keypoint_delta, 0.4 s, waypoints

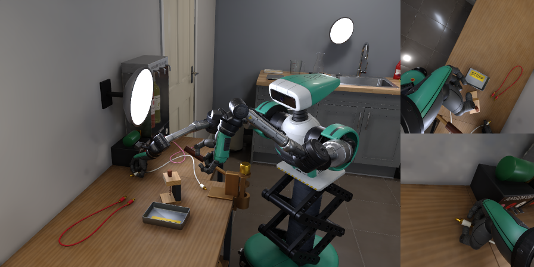R -283 725 1301, -25 95 -21, -65 0 76, 12, tips 18 28 106, 18 66 108, 6 43 74, -10 41 66, -22 39 59. L -3 471 954, -76 54 37, -29 -79 55, 12, tips 18 -28 107, 17 -66 107, 6 -43 74, -10 -40 66, -21 -39 60. Base. Camera 720, 1 37 93, 100 -2 0

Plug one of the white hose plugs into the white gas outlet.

R500504500498501503503501496t500500500i499499500m500500501r500500501l500500500 L500500500498497503501504498t500500500i500500500m500500500r500500500l501500499 B500500500
